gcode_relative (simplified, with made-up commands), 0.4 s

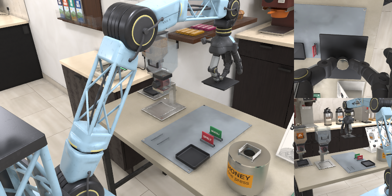R 758 -119 250, 1 0 -100, 99 -17 1, 21, tips 0 -24 175, 30 95 176, 0 21 177, -30 98 175. Base. Camera -205 -549 697, 66 59 -47, 64 -77 -6

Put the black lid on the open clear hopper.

G91 G1 X-17.2 Y54.1 Z73.2 A0.0 B0.0 C0.0 S6.7
